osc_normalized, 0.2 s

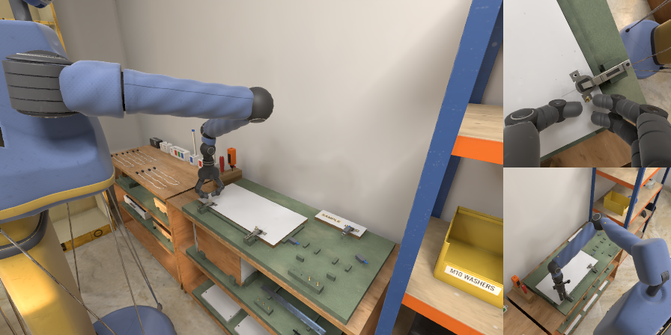R 589 78 74, -6 -3 -100, -95 32 5, 13, tips 0 -19 158, 15 17 160, -15 17 160. Base. Camera 134 -1008 751, 51 76 -40, 83 -56 -1

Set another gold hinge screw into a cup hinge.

[0.016, -0.194, 0.133, 0.095, -0.186, -0.195, 0.83, 0.000, 0.000, 0.000, 0.000, 0.000, 0.000, 0.000, 0.000, 0.000, 0.000, -0.001, -0.002]
